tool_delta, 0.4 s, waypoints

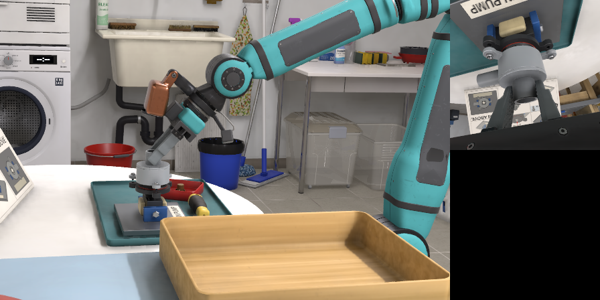R -130 357 1490, -65 75 -13, 19 0 -98, 31. Camera 1217, 1 22 98, 100 -5 0

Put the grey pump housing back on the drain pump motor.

R509499509500500500490
